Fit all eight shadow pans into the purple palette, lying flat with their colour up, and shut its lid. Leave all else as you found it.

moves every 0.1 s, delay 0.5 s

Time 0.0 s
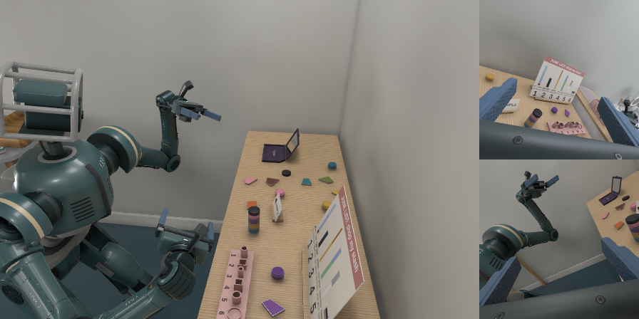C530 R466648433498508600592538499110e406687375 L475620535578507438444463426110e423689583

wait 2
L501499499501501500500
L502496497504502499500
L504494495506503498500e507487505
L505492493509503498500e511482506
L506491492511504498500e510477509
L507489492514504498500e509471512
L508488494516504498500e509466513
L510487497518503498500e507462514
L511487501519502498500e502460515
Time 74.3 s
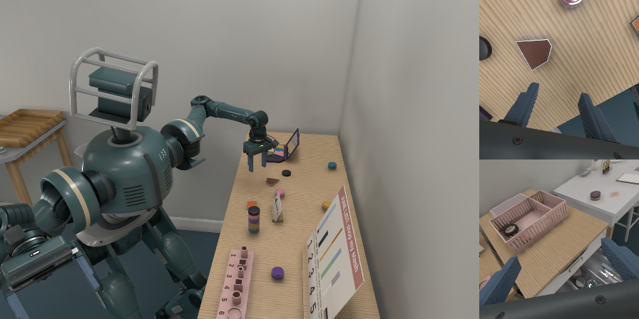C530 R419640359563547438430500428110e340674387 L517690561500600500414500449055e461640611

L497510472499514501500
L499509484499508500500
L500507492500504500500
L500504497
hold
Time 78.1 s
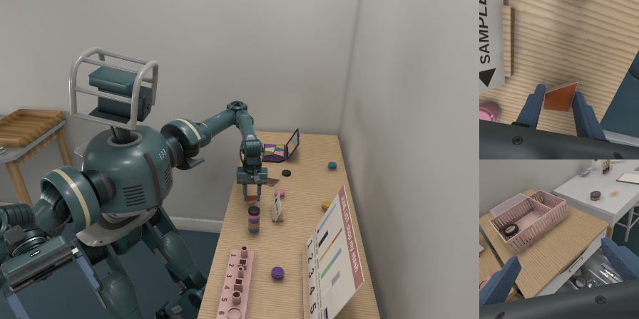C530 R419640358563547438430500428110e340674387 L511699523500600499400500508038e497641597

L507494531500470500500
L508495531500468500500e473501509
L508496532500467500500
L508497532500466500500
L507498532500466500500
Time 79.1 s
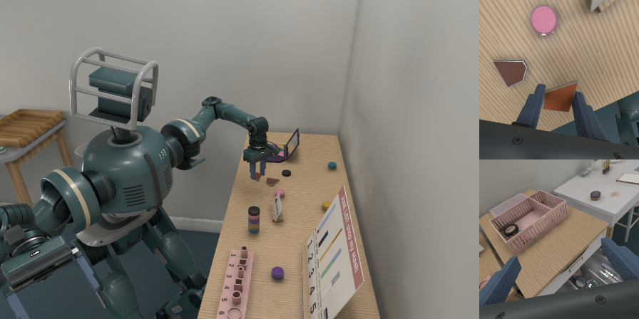C530 R419640358563547438430500428110e340674387 L518690551500600499426500433038e470640609

L508500532500466500500e489500501
L508501531501466500500
L507502532501466500500
L507502532500466500500
L508503532500466499500e495499500
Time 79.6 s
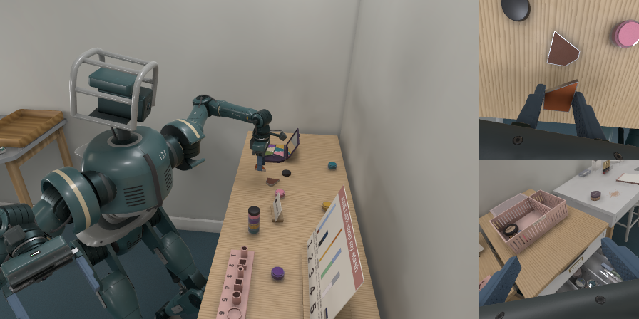C530 R419640358563547439430500428110e340674387 L522689567500600500479500402038e461638611

L508504531500466500500e499501500
L508504531500467500500e500501500
L508504531500468500500e501500500
L507506531501469500500e502500500
L507508530501472500500
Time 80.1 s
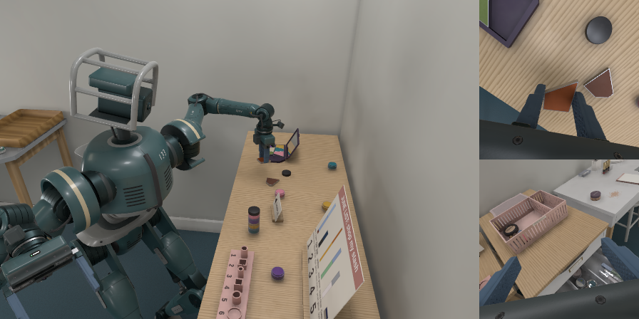C530 R419640358563547438430500428110e340674387 L526690584500600500540500408038e456637611

L507510530500476500500
L507512528500481500500
L507514524500486500500
L504514517501491500500
L502511509
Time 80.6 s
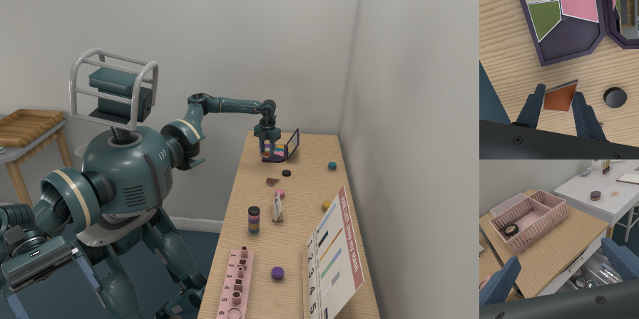C530 R419640358563547439430500428110e340674387 L530692601500600500585501447038e456637611

L501507502
L501503500500500500500
L500501500
hold
hold
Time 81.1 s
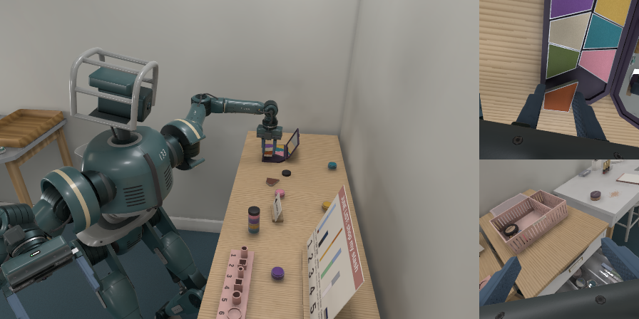C530 R419640359563547439430500428110e340674387 L534698614499600501597501477038e459638611

hold
L500500501
L500501501500499499500
L500503501e498504500
L500504500e500504500
L500504500e501503500
L500503500
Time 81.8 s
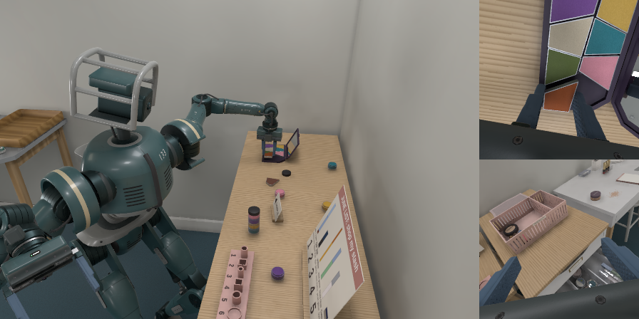C530 R419640358563547438430500428110e340674387 L534700615499600501597501477038e460638611

L500504500
hold
L500501500
L499500501
hold
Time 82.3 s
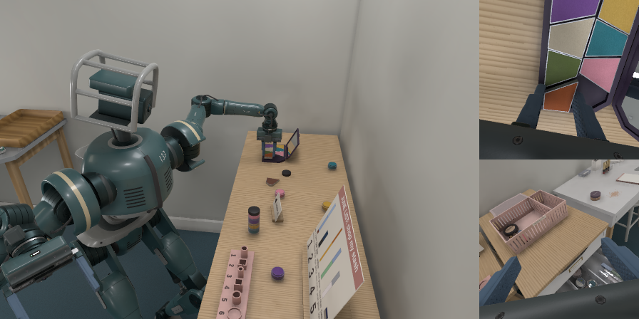C530 R419640358563547438430500428110e340674386 L534702615500600501598500478038e459639611

L499500500
hold
hold
L500500500499500501510
L500500500499500500506
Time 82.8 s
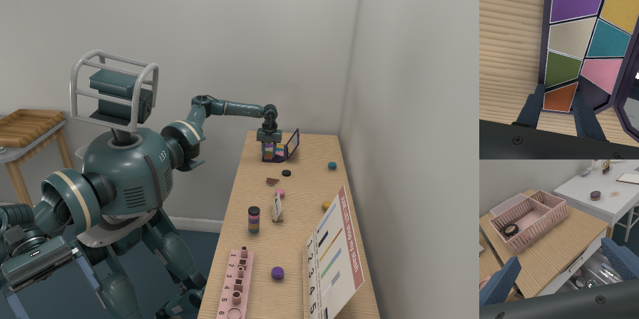C530 R419640358563547438430500428110e340674386 L534703615500600501598500478038e459639611

L500500500500500500500
hold
hold
L500496500
L500492500
L500486500
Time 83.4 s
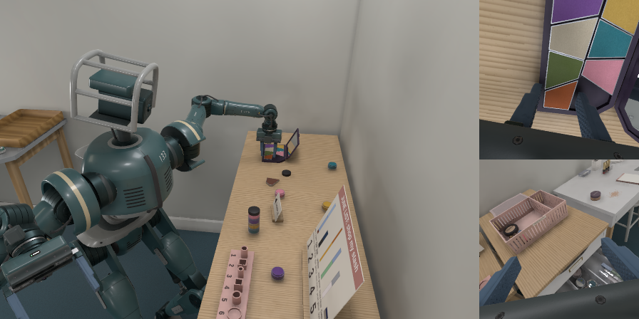C530 R419640358563547438430500428110e340674386 L534703615500600500598500478047e459639611

L500483500
L500487500
hold
hold
hold
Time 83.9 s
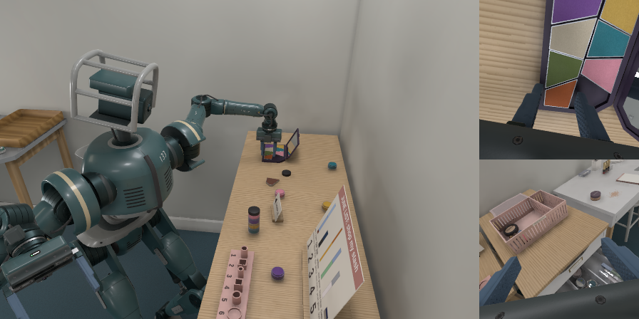C530 R419640358563547438430500428110e340674386 L534701615500600501598500478044e459639611

hold
L500494496500502500505
L500488490500504500509
L500485477500508500500e499499500
L500486464500510500504e500500500
L501490454500512500500e503501500
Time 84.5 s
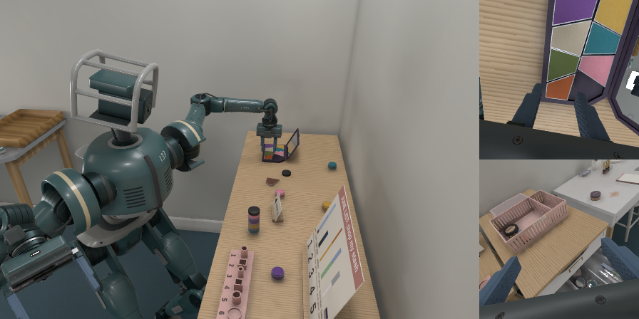C530 R419640358563547438430500428110e340674386 L534696615500600500598500478044e459637611

L500494449500512500505
L500498446499513500500
L500502445499513501504
L501506449499512501500
L501509454499512500500e520504497
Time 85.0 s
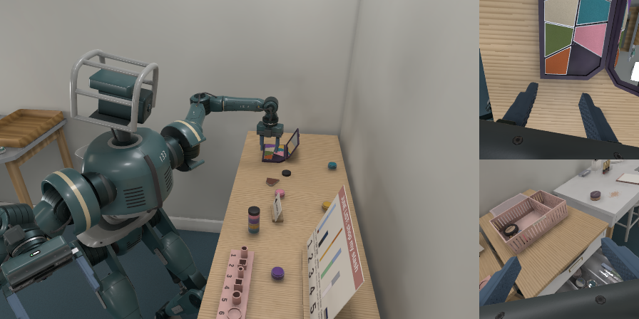C530 R419640358563547438430500428110e340674386 L534690604500600501594500467057e459637611

L500512464499511500500e517505497
L500514474500509500500e513504498
L500512485500506500500
L500509493
L500505499499501500500
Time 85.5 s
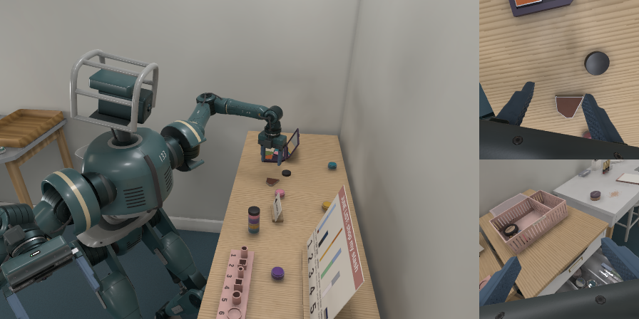C530 R419640358563547438430500428110e340674386 L534691577499600500584501446066e466636610

hold
hold
hold
L500508500
L500516500
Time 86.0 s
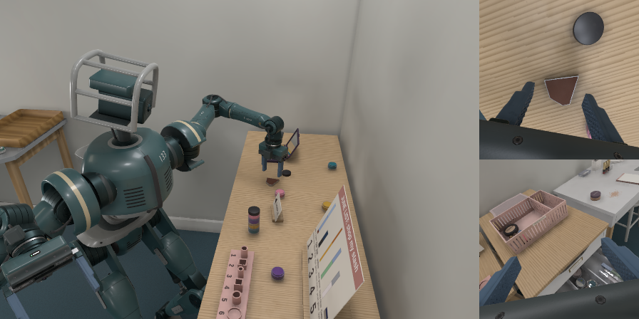C530 R419640358563547438430500428110e340674386 L534697567499600500578500437066e472638609

L500519501
L501515501501500500500
L501511500
L500507499
hold
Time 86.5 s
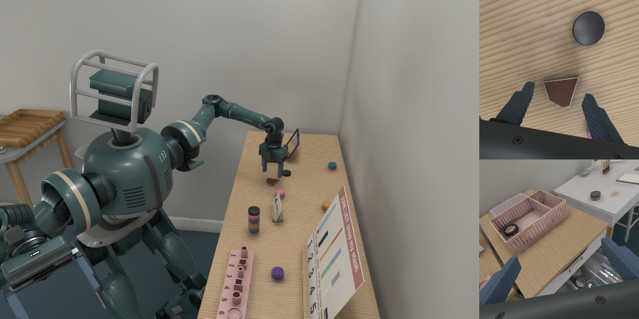C530 R419640358563547438430500428110e340674386 L534699567500600499577500437066e472638609

hold
L500500501500500500481
hold
hold
hold
